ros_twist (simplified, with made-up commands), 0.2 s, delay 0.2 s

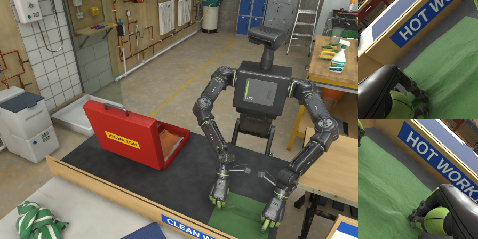R 666 -38 17, 1 5 -100, 100 3 1, 0, tips 16 44 125, 24 50 126, 8 48 126, -10 40 61, -21 40 55. L 678 155 16, -1 -3 -100, -98 22 0, 22, tips 15 -29 125, 24 -47 124, 7 -86 125, -10 -40 66, -21 -39 59. Base. Camera 1439 61 996, -77 -31 -56, -38 93 1

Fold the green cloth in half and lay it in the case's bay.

right_twist: {linear: {x: 0.000, y: 0.000, z: 0.000}, angular: {x: 0.00, y: 0.00, z: 0.00}}
right_gripper: {position: 0.000}
right_thumb: {thumb_x: 0.000, thumb_y: 0.000, thumb_z: 0.000}
right_index: {index_x: 0.000, index_y: -0.006, index_z: -0.004}
right_middle: {middle_x: 0.000, middle_y: 0.000, middle_z: 0.000}
right_ring: {ring_x: 0.000, ring_y: 0.000, ring_z: 0.000}
right_little: {little_x: -0.002, little_y: 0.004, little_z: -0.007}
left_twist: {linear: {x: -0.002, y: -0.001, z: 0.003}, angular: {x: 0.00, y: 0.00, z: 0.00}}
left_gripper: {position: 0.008}
left_thumb: {thumb_x: 0.002, thumb_y: -0.009, thumb_z: -0.002}
left_index: {index_x: 0.000, index_y: -0.015, index_z: 0.004}
left_middle: {middle_x: -0.004, middle_y: 0.021, middle_z: 0.001}
left_ring: {ring_x: 0.000, ring_y: 0.000, ring_z: 0.000}
left_little: {little_x: 0.000, little_y: 0.000, little_z: 0.000}
cmd_vel: {linear: {x: 0.000, y: 0.000}, angular: {z: 0.00}}
